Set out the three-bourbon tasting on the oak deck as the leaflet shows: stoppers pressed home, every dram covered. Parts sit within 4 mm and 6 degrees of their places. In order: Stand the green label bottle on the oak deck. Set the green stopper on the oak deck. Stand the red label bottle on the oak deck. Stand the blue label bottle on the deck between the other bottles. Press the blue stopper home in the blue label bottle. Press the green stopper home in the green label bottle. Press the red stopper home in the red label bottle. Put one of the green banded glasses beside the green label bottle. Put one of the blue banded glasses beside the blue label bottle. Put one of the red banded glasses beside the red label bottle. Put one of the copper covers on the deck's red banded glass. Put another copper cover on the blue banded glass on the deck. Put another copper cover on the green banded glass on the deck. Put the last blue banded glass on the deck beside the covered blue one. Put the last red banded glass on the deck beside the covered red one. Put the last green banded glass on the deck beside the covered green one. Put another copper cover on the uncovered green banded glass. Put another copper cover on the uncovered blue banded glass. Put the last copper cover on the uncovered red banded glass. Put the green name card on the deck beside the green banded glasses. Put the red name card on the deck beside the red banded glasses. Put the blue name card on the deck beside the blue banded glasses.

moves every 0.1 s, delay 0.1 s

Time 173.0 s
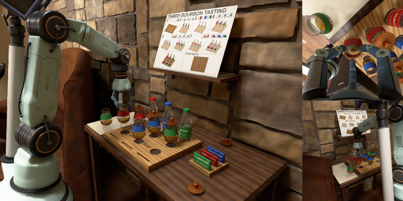C517 R466586490501600501587500450041t500472647i525514646m474515646e416493424

R502504492
R501501498
hold
R500500500
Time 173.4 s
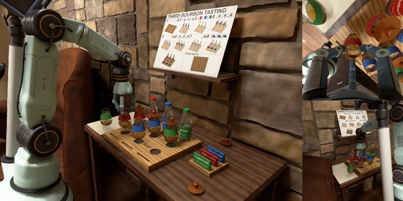C517 R467588486501600501587499450041t500472647i525514646m474515646e415493424

hold
R500501500499500501500
R500502501
R501504501500500501500
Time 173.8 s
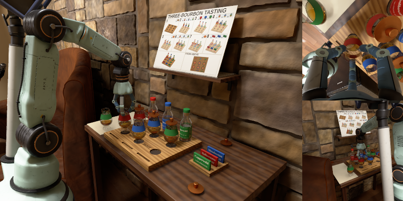C517 R467588486500600500587500450041t500472647i525514646m474515646e416493425

R500505500
R500505500
R500505500
R500505500
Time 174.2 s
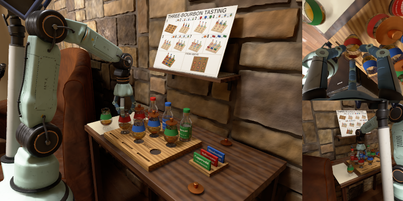C517 R467591486500600500587500450041t500472647i525514646m474515646e417493425

R500504500
R500502500
hold
R500500500
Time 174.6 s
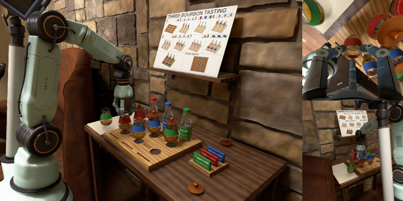C517 R467592486500600500587500450041t500472647i525514646m474515646e417494426

hold
hold
hold
hold
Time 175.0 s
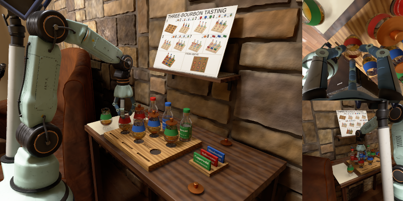C517 R467592486500600500587500450041t500472647i525514646m474515646e417494426

hold
Rt500506498i493496498m507496498
Rt500501500i499500500m501500500
Rt500498500i502501500m498501500
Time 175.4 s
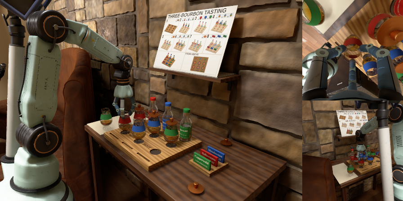C517 R467592486500600500587500450042t500472647i525514646m473515646e417494426

Rt500496500i503502500m497502500
Rt500489500i508504500m492504500
Rt500488500i510506500m490506500
Rt500491500i507504500m494503500
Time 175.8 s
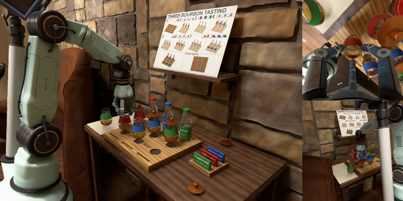C517 R467592486500600500587500450055t500465647i530517647m468518647e417494426

Rt500497500m498501500
hold
hold
R500497500
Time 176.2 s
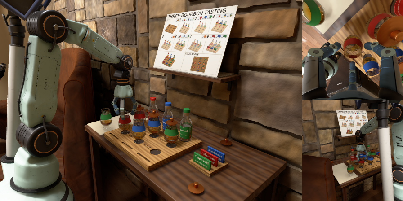C517 R467592486500600500587500450065t500459647i535520647m464520646e417494426

R500491500
R497483502498500499500
R490476505494501497500
R482476512492501496500
